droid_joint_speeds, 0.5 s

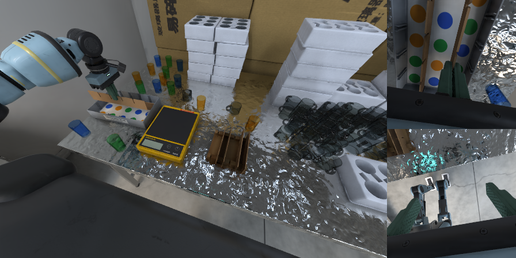R joints 155 61 -81 128 -52 108 -105, 327 -257 323, 0 0 -100, 0 -100 0, 110. L joints 114 64 -77 79 85 -96 -73, 548 495 110, -1 1 -100, -100 -6 1, 2. Torso joints 339. Base. Head 18 52. Camera 208 23 472, 59 19 -79, 30 -95 0

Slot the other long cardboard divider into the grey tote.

[0.00, 0.00, 0.00, 0.00, 0.00, 0.00, 0.00, 0.00, -0.06, 0.01, 0.00, 0.01, 0.00, 0.06, 0.00, 1.00, 0.000, 0.000, 0.000, 0.000, 0.00, 0.00]
